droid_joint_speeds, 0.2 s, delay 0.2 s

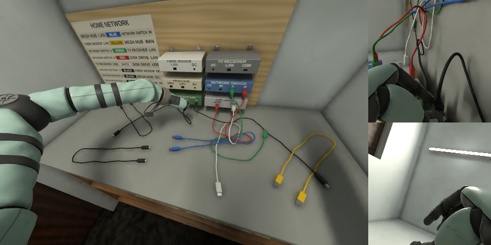R joints 106 28 4 97 -116 35 134, 472 -48 663, 60 71 36, -62 13 77, 16, tips 13 20 104, 13 60 105, 6 36 62. L joints 101 74 -86 96 119 -29 -64, 668 176 69, 66 -2 -75, 3 100 0, 2, tips 14 -29 104, 13 -50 106, 5 -37 56. Torso joints 114. Base. Head 17 27. Camera 246 27 414, 67 25 -70, 27 -96 -9

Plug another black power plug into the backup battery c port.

[0.00, 0.00, 0.00, 0.00, 0.00, 0.00, 0.00, 0.81, 0.000, 0.000, 0.000, 0.000, 0.000, 0.000, 0.000, 0.000, 0.000, -0.05, -0.09, 0.09, -0.18, 0.13, -0.11, -0.14, 1.00, 0.000, 0.000, 0.000, 0.000, 0.000, 0.000, 0.000, 0.000, 0.000, -0.001, 0.000, 0.000, 0.00, 0.00, 0.00]
